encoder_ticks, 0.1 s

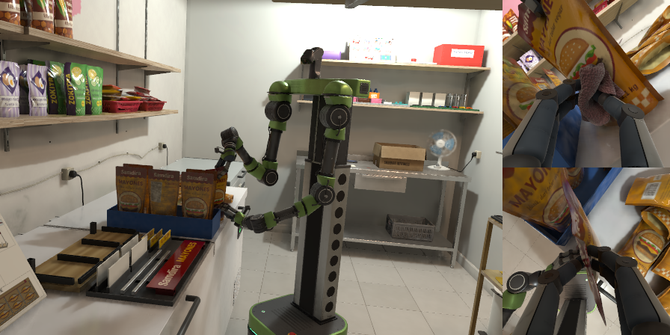R joints 5 1 138 47 -112 102, 469 -176 1080, 42 1 -91, 3 -100 0, 0, tips 0 -2 146, 12 8 148, -12 9 148. L joints -26 -2 71 92 -55 -67, 464 -140 913, 53 -78 33, -44 -59 -68, 1, tips 0 12 145, 12 -6 147, -12 -6 147. Torso joints 681. Base. Camera 1458 1575 1477, -55 -82 -17, -83 55 6
2109,2057,3623,2578,778,3213,0,0,-2,146,12,8,148,-12,9,148,1750,2024,2854,3094,1421,1286,1,0,12,145,12,-6,147,-12,-6,147,681,0,0,2048

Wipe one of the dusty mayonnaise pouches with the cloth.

2109,2057,3625,2579,777,3216,0,0,16,135,12,-9,140,-12,-9,140,1794,1993,2905,3054,1379,1319,0,0,-10,134,12,13,137,-12,13,138,680,0,0,2048
